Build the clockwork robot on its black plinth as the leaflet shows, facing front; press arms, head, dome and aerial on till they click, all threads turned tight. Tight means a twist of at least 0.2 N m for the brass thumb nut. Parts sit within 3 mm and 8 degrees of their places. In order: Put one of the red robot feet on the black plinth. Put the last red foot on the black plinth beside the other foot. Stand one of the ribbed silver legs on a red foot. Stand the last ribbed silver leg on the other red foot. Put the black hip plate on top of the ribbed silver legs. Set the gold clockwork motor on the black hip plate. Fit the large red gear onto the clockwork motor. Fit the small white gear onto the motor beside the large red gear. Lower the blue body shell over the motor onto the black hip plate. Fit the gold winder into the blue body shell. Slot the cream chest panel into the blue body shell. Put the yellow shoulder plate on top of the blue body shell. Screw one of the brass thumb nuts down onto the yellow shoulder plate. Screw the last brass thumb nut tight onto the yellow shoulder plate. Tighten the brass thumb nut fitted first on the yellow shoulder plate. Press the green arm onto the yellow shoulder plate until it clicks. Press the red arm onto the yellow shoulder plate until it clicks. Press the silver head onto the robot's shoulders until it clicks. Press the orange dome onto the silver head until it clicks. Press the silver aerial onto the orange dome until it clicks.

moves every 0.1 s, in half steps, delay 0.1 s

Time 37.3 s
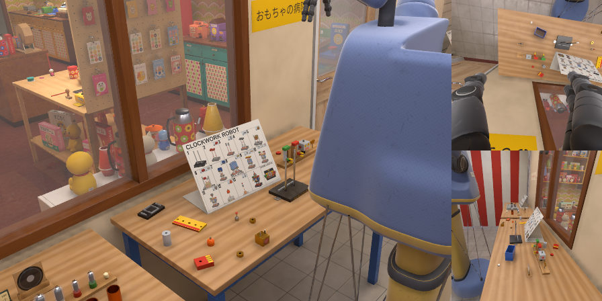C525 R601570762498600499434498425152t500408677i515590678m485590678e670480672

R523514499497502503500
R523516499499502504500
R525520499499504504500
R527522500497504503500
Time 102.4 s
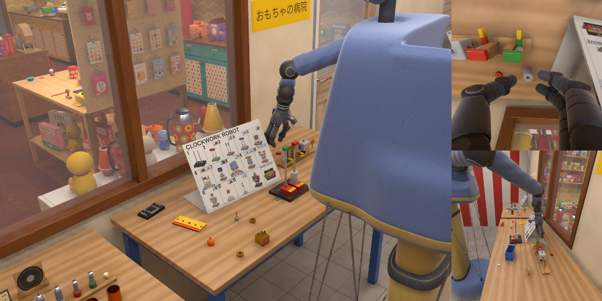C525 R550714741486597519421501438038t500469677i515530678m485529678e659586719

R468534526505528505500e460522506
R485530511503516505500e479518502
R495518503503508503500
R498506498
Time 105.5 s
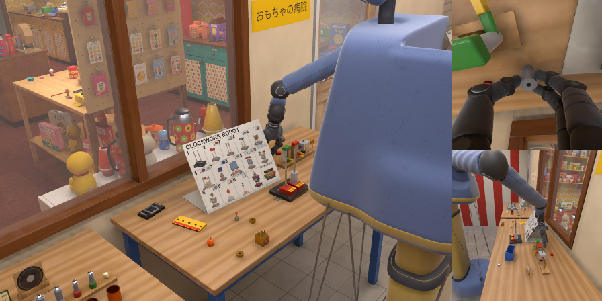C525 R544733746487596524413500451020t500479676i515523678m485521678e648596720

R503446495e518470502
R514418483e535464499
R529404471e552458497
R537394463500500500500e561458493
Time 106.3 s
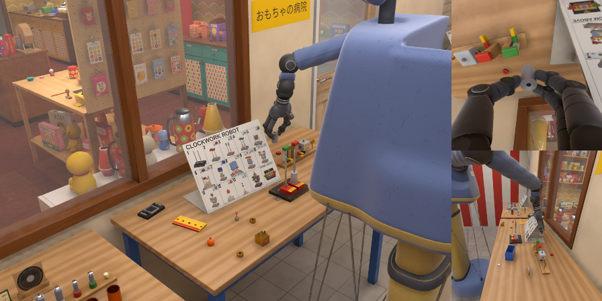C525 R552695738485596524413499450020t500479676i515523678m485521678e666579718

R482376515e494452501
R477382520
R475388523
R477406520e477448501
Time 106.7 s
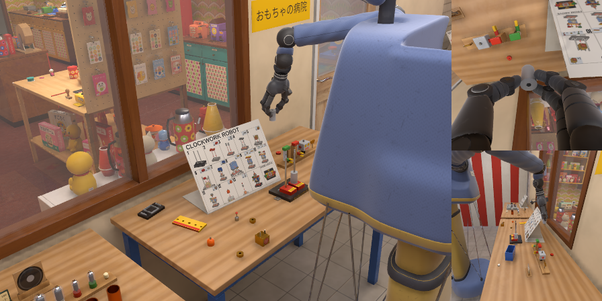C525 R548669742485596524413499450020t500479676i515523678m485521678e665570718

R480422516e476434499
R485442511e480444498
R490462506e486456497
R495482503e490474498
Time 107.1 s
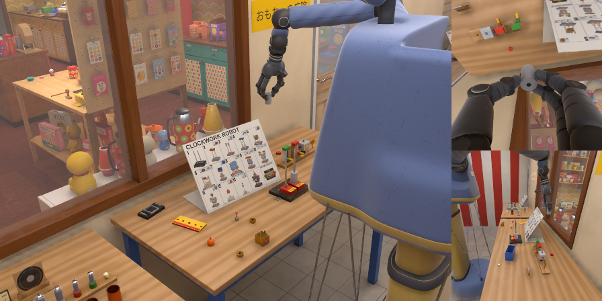C525 R544653745486596523413499450020t500479676i515523678m485521678e661557717

hold
hold
hold
B499501503
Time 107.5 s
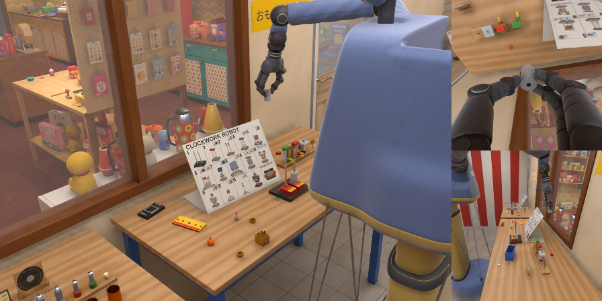C525 R543652746486596523413499451020t500479676i515523678m485521678e660556717

B496502512
B491503525
B487505537
R501498494 B483506547
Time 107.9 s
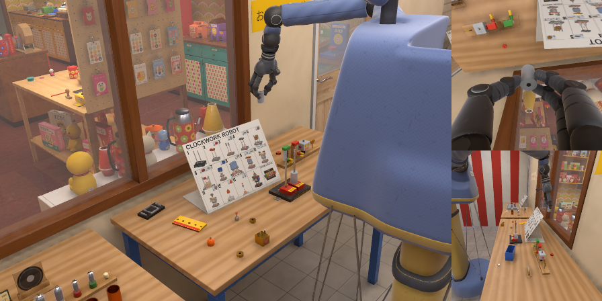C525 R529652737484596522417499444020t500479676i515523678m485521678e648556717

B480507557
B477508565
B475509570
B474509574
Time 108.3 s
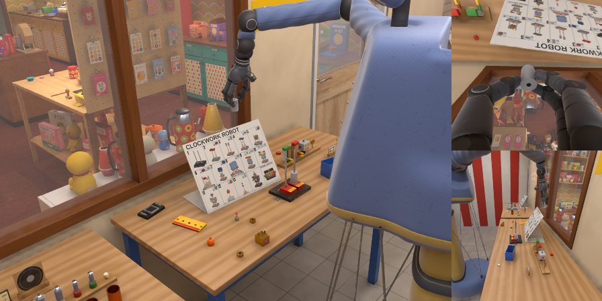C525 R496652709480596519429499429020t500479676i515523678m485521678e616556712

B473509574
R502500498502500500500i500482493 B474509573
B476508568
B478508562
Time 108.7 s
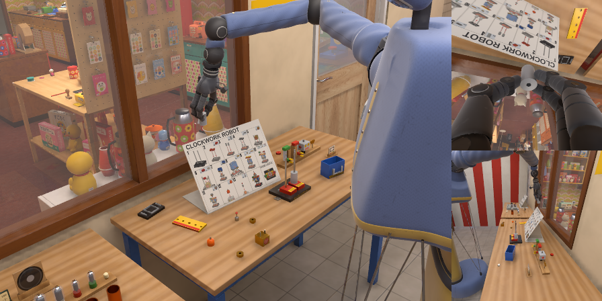C525 R465652670477596515447500416020t500479676i515523678m485521678e581556699

B481507554
B485506543
B489505532
B493503519
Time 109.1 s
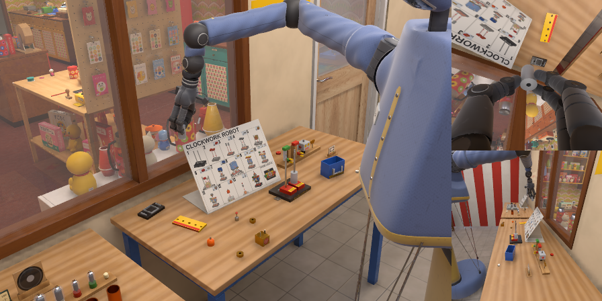C525 R450652642475596512459500409020t500479676i515523678m485521678e561556687

hold
hold
hold
hold
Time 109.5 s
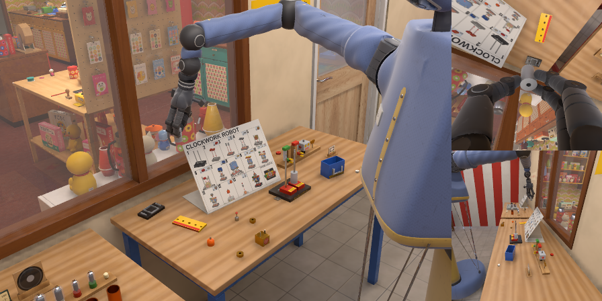C525 R449652640475596511460500408020t500479676i515523678m485521678e560556686

R524502503e521494509
R548508513e543492518
R577516523e567508529
R596522529e588528538
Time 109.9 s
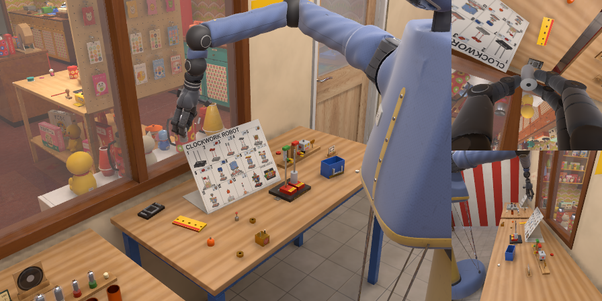C525 R459654643474596511460500408019t500479676i515523678m485520678e569556690

R607522534e606540541
R613524535e612550539
R608524532
R601524532
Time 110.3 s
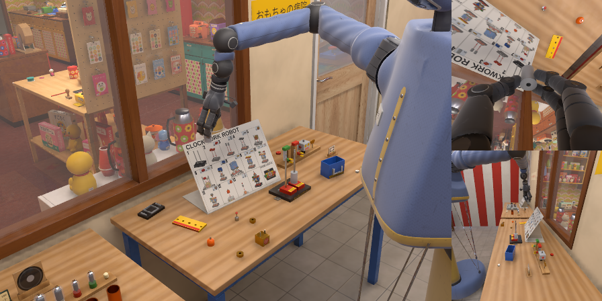C525 R480659649474596511460499408019t500479676i515523678m485520678e587564697

R603524533500506498500
R609524534500514498500
R583518524498512498500
R537508508498506498500
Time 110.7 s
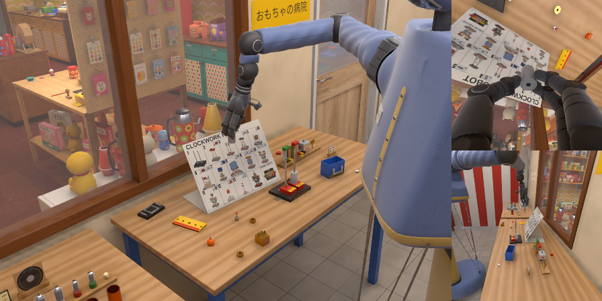C525 R504664657475596512454499411019t500479676i515523678m485520678e616577701

R508502500500504498500
R502502498500504498500
R506500501500504498500
R508500500
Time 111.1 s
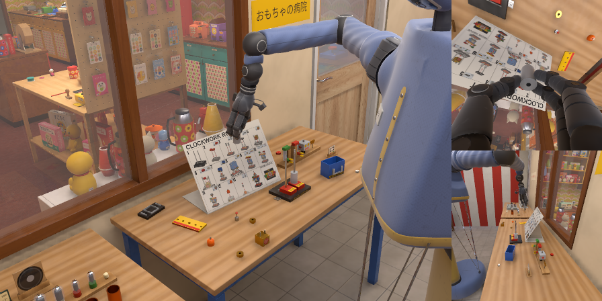C525 R505665658476596512451499413019t500479676i515523678m485520678e616577701

R508500500500504500500
R508502500
R506502499500502500500
R507502497500502500500
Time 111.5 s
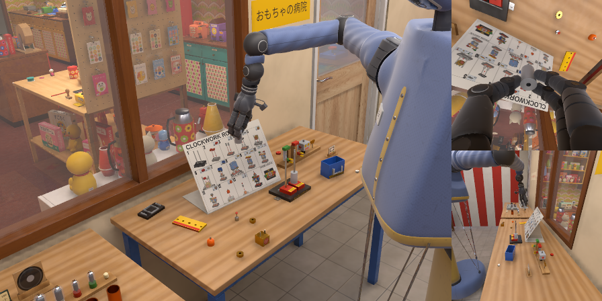C525 R507665658477596513449499414019t500479676i515523678m485520678e617578701

R509500498500504500500
R508500500
R508502500500502500500
R508502500500504500500
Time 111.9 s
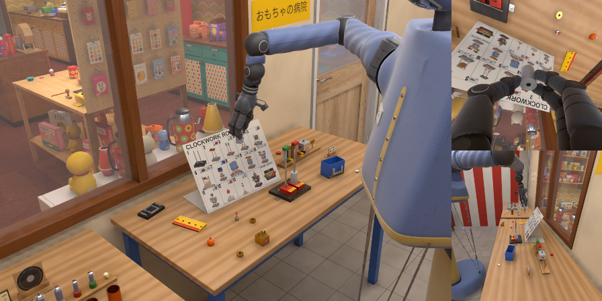C525 R508666658477596513448499415019t500479676i515523678m485520678e618578701

R508500500
R507502497500502500500
R507502497500502500500
R509502498500504498500
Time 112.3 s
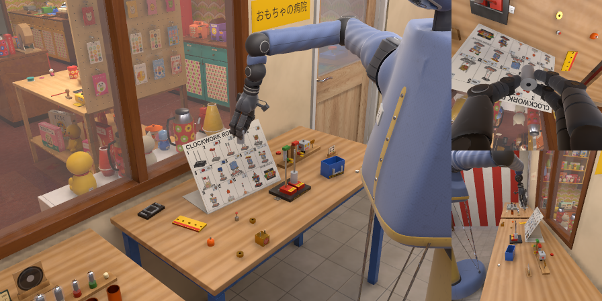C525 R509666659477596513446499416019t500479676i515523678m485520678e619579701

R509502498
R507502497500502500500
R509502498500502500500
R508502500500504500500
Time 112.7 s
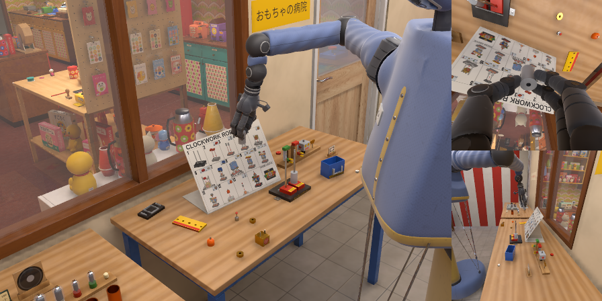C525 R510666659478597514444499417019t500479676i515523678m485520678e619579701

R506500499t500519493
R506500499500502500500
R508502500500504500500e510504500
R508502500e510504500
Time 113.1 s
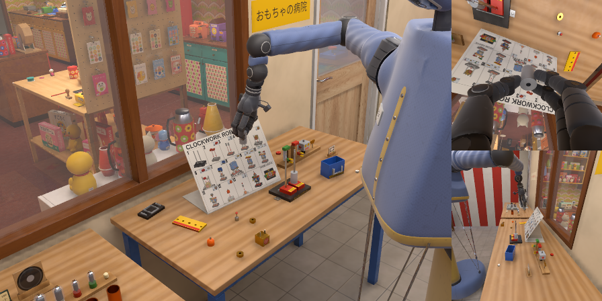C525 R512667659479597514442499419019t500479676i515523678m485520678e620579701

R509500498500502500500e510502500
R509500498500504500500
R508502500e510502500
R508500500500502500500
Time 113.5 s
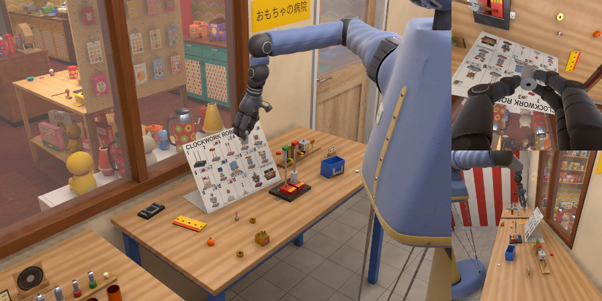C525 R513667659479597514440499420019t500479676i515523678m485520678e621579701

R508500500500504500500
R506500499
R506500499500502500500
R506500499500502500500
